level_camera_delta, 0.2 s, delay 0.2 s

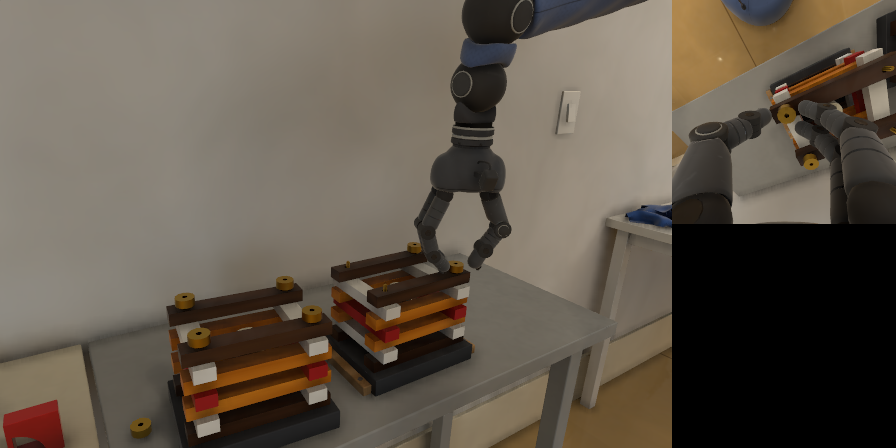R 202 276 700, 0 100 0, -100 0 -5, 33, tips 0 -28 176, 15 28 178, -15 26 178. Base. Camera 456, 1 31 95, 100 -2 0

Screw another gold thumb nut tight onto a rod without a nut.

R499500502500412501501t500500500i500501500m500501500
